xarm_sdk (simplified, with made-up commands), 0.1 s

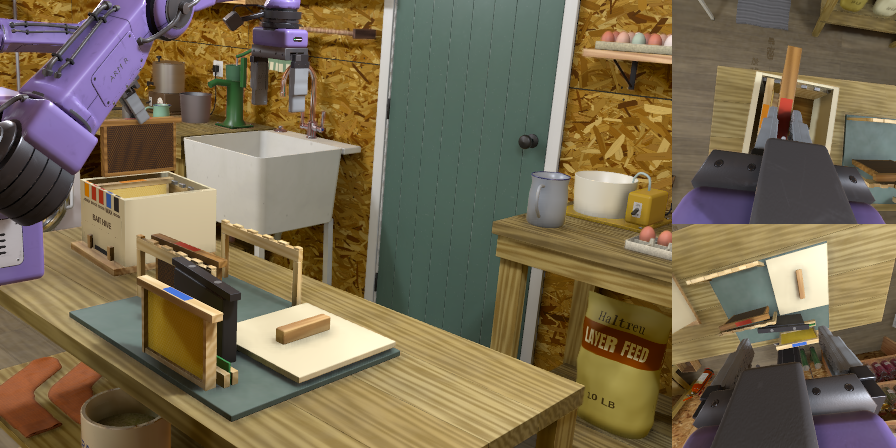R 583 -71 1302, 0 0 -100, 0 -100 0, 94. L 654 550 1190, 55 -2 -84, -3 -100 0, 20. Base. Camera -266 -1157 1464, 65 71 -26, 74 -67 5
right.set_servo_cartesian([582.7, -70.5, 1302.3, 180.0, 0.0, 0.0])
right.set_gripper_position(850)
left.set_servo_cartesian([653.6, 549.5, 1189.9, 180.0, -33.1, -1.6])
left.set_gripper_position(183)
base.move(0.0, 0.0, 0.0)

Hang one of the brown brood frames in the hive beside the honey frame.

right.set_servo_cartesian([582.8, -70.6, 1302.2, 180.0, 0.0, 0.0])
left.set_servo_cartesian([654.4, 548.9, 1175.6, 180.0, -33.1, -1.7])
left.set_gripper_position(0)
